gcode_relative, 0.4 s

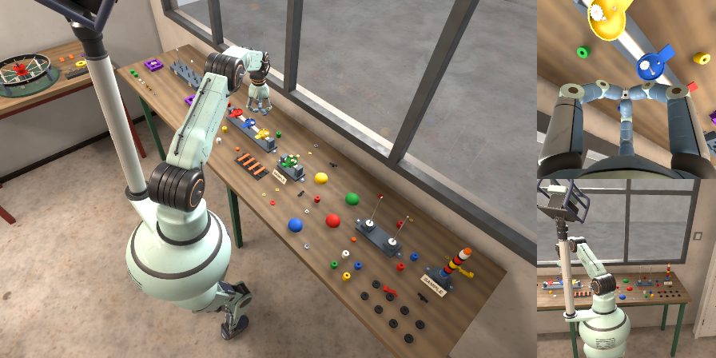R 554 344 120, 1 0 -100, -25 97 0, 11, tips 0 -15 132, 10 6 132, -12 7 132. Base. Camera -179 -569 1021, 42 49 -76, 76 -65 0

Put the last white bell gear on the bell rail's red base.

G91 G1 X-32.0 Y84.3 Z-8.4 A0.5 B-0.1 C0.3 S0.0
